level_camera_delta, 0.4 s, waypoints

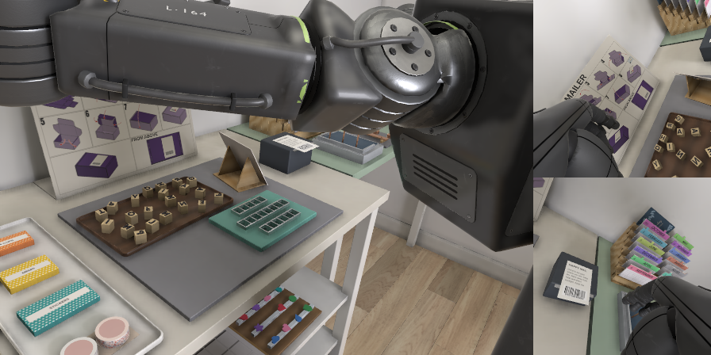R 251 224 964, 0 100 0, -37 0 93, 81, tips 13 -10 103, 18 89 104, 3 90 105, -11 90 102, -24 88 86. L -157 156 689, 0 100 0, 37 0 -93, 61, tips 13 10 103, 13 -89 104, 5 -37 67, -9 -34 64, -18 -32 64. Base. Camera 1275, 4 43 90, 100 -9 0

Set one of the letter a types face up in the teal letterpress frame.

R500500500500500500500 L494502497499505500494t500494501i500506501m501501496r501501492l500499486 B500500500
